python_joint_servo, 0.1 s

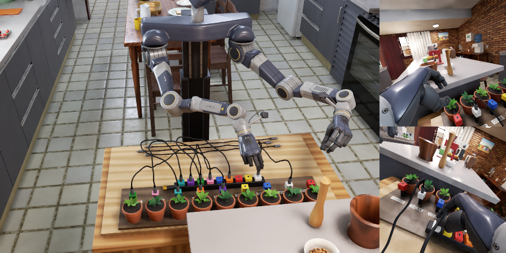R joints -17 69 -58 45 18 -57 70, 666 178 120, 20 29 -94, 98 -3 20, 0, tips 16 37 125, 23 49 124, 7 54 126, -10 42 60, -21 40 55. L joints 38 75 -16 26 81 -66 -38, 732 400 247, 37 -57 -73, -88 3 -47, 26, tips 15 -26 124, 24 -67 125, 6 -67 125, -10 -40 66, -21 -39 59. Torso joints 625. Base. Camera 1816 -194 1125, -82 7 -56, 9 100 -2
right.servo_j([-0.301, 1.207, -1.016, 0.779, 0.306, -0.990, 1.215])
right.gripper.move(0.000)
right.move_thumb(0.016, 0.037, 0.125)
right.move_index(0.023, 0.049, 0.124)
right.move_middle(0.007, 0.054, 0.126)
right.move_ring(-0.010, 0.042, 0.060)
right.move_little(-0.021, 0.040, 0.055)
left.servo_j([0.659, 1.306, -0.288, 0.463, 1.420, -1.144, -0.669])
left.gripper.move(0.026)
left.move_thumb(0.015, -0.026, 0.124)
left.move_index(0.024, -0.067, 0.125)
left.move_middle(0.006, -0.067, 0.125)
left.move_ring(-0.010, -0.040, 0.066)
left.move_little(-0.021, -0.039, 0.059)
torso.move(0.625)
base.move(0.000, 0.000, 0.000)

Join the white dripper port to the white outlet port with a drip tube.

right.servo_j([-0.341, 1.233, -1.030, 0.719, 0.304, -1.015, 1.186])
right.move_thumb(0.015, 0.044, 0.123)
right.move_index(0.023, 0.048, 0.124)
right.move_middle(0.006, 0.048, 0.124)
left.servo_j([0.658, 1.310, -0.286, 0.453, 1.422, -1.144, -0.674])
left.gripper.move(0.025)
